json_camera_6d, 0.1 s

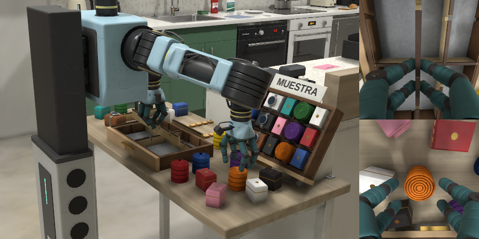R 174 125 1444, -1 95 32, -55 -27 79, 55, tips 19 -36 131, 19 35 131, -19 35 131, -19 -35 131. L -93 13 1741, 2 93 37, 83 -22 51, 0, tips 19 6 129, 19 -9 130, -19 -10 130, -19 5 130. Base. Camera 662, 1 -95 -32
{"right": {"position": [0.174, 0.125, 1.444], "rotation": [-0.832, 0.168, -0.528, -0.554, -0.269, 0.788], "gripper": 0.055, "thumb": [0.019, -0.036, 0.131], "index": [0.019, 0.035, 0.131], "middle": [-0.019, 0.035, 0.131], "ring": [-0.019, -0.035, 0.131]}, "left": {"position": [-0.093, 0.013, 1.741], "rotation": [-0.555, -0.295, 0.778, 0.832, -0.220, 0.510], "gripper": 0.000, "thumb": [0.019, 0.006, 0.129], "index": [0.019, -0.009, 0.130], "middle": [-0.019, -0.010, 0.130], "ring": [-0.019, 0.005, 0.130]}, "base": [0.000, 0.000, 0.000]}

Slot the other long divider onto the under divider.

{"right": {"position": [0.174, 0.125, 1.444], "rotation": [-0.832, 0.167, -0.528, -0.554, -0.268, 0.788], "gripper": 0.055, "thumb": [0.019, -0.036, 0.131], "index": [0.019, 0.036, 0.131], "middle": [-0.019, 0.036, 0.131], "ring": [-0.019, -0.036, 0.131]}, "left": {"position": [-0.104, 0.023, 1.733], "rotation": [-0.554, -0.298, 0.777, 0.833, -0.202, 0.516], "gripper": 0.000, "thumb": [0.019, -0.018, 0.114], "index": [0.019, 0.029, 0.100], "middle": [-0.019, 0.028, 0.101], "ring": [-0.019, -0.030, 0.101]}, "base": [0.000, 0.000, 0.000]}
